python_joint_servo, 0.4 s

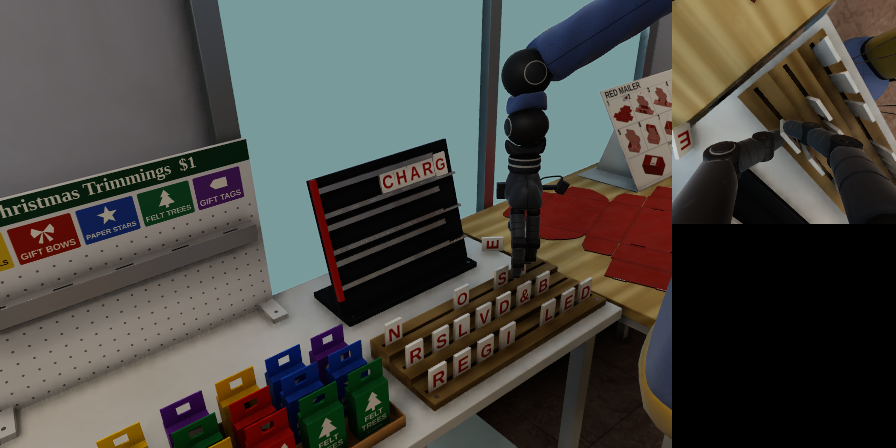R joints 92 63 -122 117 -61 -7 12, 558 -391 68, -6 8 -99, -63 77 10, 23, tips 0 -10 175, 15 8 175, -15 63 178. Torso joints 850. Camera 78 490 627, 69 -58 -43, -67 -74 -9
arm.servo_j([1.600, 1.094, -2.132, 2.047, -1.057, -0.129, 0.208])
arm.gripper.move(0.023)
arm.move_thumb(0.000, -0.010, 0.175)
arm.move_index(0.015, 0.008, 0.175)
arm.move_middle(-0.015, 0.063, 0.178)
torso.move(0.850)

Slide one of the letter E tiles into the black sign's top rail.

arm.servo_j([1.597, 1.095, -2.133, 2.049, -1.053, -0.133, 0.208])
arm.gripper.move(0.007)
arm.move_thumb(0.000, -0.003, 0.171)
arm.move_index(0.015, -0.002, 0.170)
